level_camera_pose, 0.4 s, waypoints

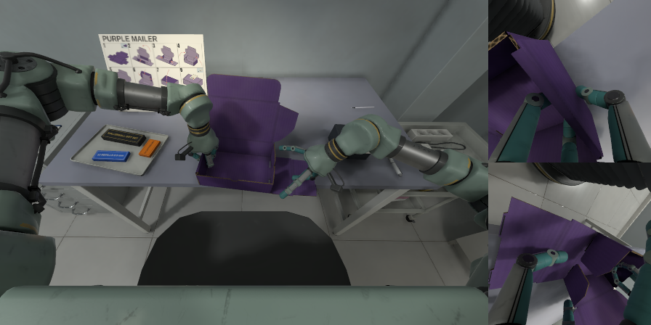R 155 502 317, -54 84 4, -84 -54 11, 135, tips 0 -12 142, 97 54 128, -91 49 135. L -126 506 382, 0 100 0, -100 0 9, 5, tips 0 19 145, 5 -3 142, -5 -3 142. Base. Head 0 53. Camera 1288, 0 80 60, 100 0 0
R539625329446584504416446511135t500500500i500500500m500500500 L469627345500600500400500509005t500500500i500500500m500500500 B500500500 E500500

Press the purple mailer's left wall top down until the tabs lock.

R536613320459591500412460475137t500448505i476488517m518493511 L468628345500600500400500509000t500485493i486508491m514508491
